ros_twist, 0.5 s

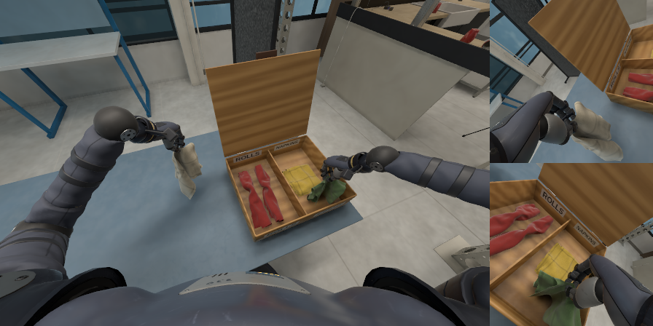R 453 -332 150, -13 -7 -99, 88 45 -15, 0, tips 16 43 122, 21 57 125, 4 56 124, -13 52 121, -28 54 109. L 484 226 293, 0 0 -100, -97 22 0, 0, tips 16 -45 122, 21 -58 125, 4 -54 124, -12 -51 122, -28 -54 109. Base. Head 0 54. Camera 123 0 716, 58 0 -81, 0 -100 0

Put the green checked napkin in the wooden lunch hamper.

right_twist: {linear: {x: 0.050, y: 0.032, z: -0.050}, angular: {x: -0.13, y: 0.23, z: 0.00}}
right_gripper: {position: 0.000}
right_thumb: {thumb_x: 0.000, thumb_y: 0.000, thumb_z: 0.000}
right_index: {index_x: 0.000, index_y: 0.000, index_z: 0.000}
right_middle: {middle_x: 0.000, middle_y: 0.000, middle_z: 0.000}
right_ring: {ring_x: 0.000, ring_y: 0.000, ring_z: 0.000}
right_little: {little_x: 0.000, little_y: 0.000, little_z: 0.000}
left_twist: {linear: {x: 0.000, y: 0.000, z: 0.000}, angular: {x: 0.00, y: 0.00, z: 0.00}}
left_gripper: {position: 0.000}
left_thumb: {thumb_x: 0.000, thumb_y: 0.000, thumb_z: 0.000}
left_index: {index_x: 0.000, index_y: 0.000, index_z: 0.000}
left_middle: {middle_x: 0.000, middle_y: 0.000, middle_z: 0.000}
left_ring: {ring_x: 0.000, ring_y: 0.000, ring_z: 0.000}
left_little: {little_x: 0.000, little_y: 0.000, little_z: 0.000}
cmd_vel: {linear: {x: 0.000, y: 0.000}, angular: {z: 0.000}}
head: {pan: 0.00, tilt: 0.00}
